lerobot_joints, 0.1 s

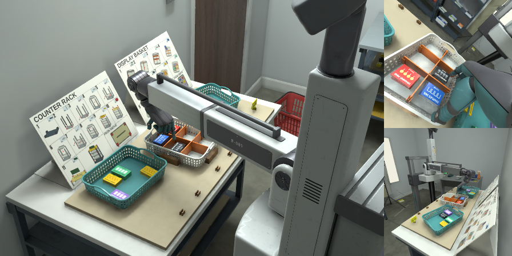R joints 7 87 260 -11 -113 160, 707 -125 106, 15 1 -99, -97 -21 -14, 64, tips 15 -10 122, 16 104 119, 6 36 87, -9 30 77, -19 32 70. Torso joints 704. Base. Camera -341 934 1139, 53 -63 -56, -76 -65 1
{"j1.pos": 7.0, "j2.pos": 86.6, "j3.pos": 259.9, "j4.pos": -10.9, "j5.pos": -113.3, "j6.pos": 159.6, "grip.pos": 69, "thumb_x.pos": 15.3, "thumb_y.pos": -9.6, "thumb_z.pos": 122.1, "index_x.pos": 15.8, "index_y.pos": 103.5, "index_z.pos": 118.5, "middle_x.pos": 6.4, "middle_y.pos": 36.2, "middle_z.pos": 86.6, "ring_x.pos": -8.6, "ring_y.pos": 30.0, "ring_z.pos": 77.0, "little_x.pos": -19.0, "little_y.pos": 31.8, "little_z.pos": 70.3, "t1.pos": 704.2, "forward.pos": 0.0, "left.pos": 0.0, "turn_left.pos": 0.0}

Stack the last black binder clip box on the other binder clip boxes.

{"j1.pos": 7.0, "j2.pos": 87.1, "j3.pos": 257.4, "j4.pos": -11.4, "j5.pos": -113.1, "j6.pos": 158.8, "grip.pos": 64, "thumb_x.pos": 15.3, "thumb_y.pos": -4.5, "thumb_z.pos": 122.1, "index_x.pos": 15.8, "index_y.pos": 99.0, "index_z.pos": 120.0, "middle_x.pos": 6.4, "middle_y.pos": 36.5, "middle_z.pos": 87.0, "ring_x.pos": -8.7, "ring_y.pos": 30.7, "ring_z.pos": 77.4, "little_x.pos": -17.9, "little_y.pos": 32.3, "little_z.pos": 71.0, "t1.pos": 704.2, "forward.pos": 0.0, "left.pos": 0.0, "turn_left.pos": 0.0}
